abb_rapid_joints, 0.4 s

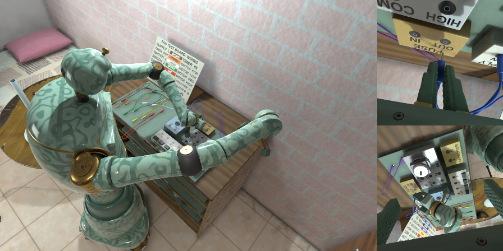R joints 113 17 -108 36 -90 124 39, 594 -182 1179, -18 34 -92, -89 -46 0, 110. L joints 88 17 -117 84 69 -94 150, 589 168 900, 58 40 -71, -57 82 0, 9. Torso joints 369. Base. Camera 207 -653 1948, 22 60 -77, 96 -26 7
T_ROB_R: MoveAbsJ [112.8,17.4,-108.4,35.6,-90.5,124.3,39.0], vmax, fine, tool0;
T_ROB_R: g_MoveTo 110.0;
T_ROB_L: MoveAbsJ [87.8,16.9,-117.5,84.0,68.8,-94.0,149.7], vmax, fine, tool0;
T_ROB_L: g_MoveTo 9.1;
Set_torso [368.9];
Set_base [0.0,0.0,0.0];

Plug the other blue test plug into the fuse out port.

T_ROB_L: MoveAbsJ [86.9,16.6,-117.5,83.1,68.0,-93.3,149.4], vmax, fine, tool0;
T_ROB_L: g_MoveTo 0.1;
Set_base [0.1,0.1,0.0];
